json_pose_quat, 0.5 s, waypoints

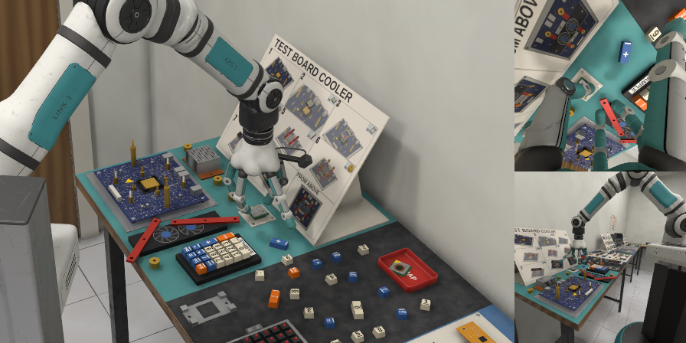R 465 -398 65, -1 0 -100, -36 93 0, 38, tips 0 -27 147, 111 -36 131, 16 22 146, -16 22 147, -113 -37 129. Base. Camera -953 -409 1085, 83 1 -56, 3 -100 4
{"arm": {"position": [0.465, -0.398, 0.065], "rotation": [0.005, 0.185, -0.983, -0.002], "gripper": 0.038, "thumb": [0.000, -0.027, 0.147], "index": [0.111, -0.036, 0.131], "middle": [0.016, 0.022, 0.146], "ring": [-0.016, 0.022, 0.147], "little": [-0.113, -0.037, 0.129]}, "base": [0.000, 0.000, 0.000]}

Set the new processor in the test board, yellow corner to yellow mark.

{"arm": {"position": [0.495, -0.397, 0.052], "rotation": [0.001, 0.272, -0.962, 0.000], "index": [0.113, -0.037, 0.129], "ring": [-0.016, 0.022, 0.146], "little": [-0.113, -0.036, 0.129]}}
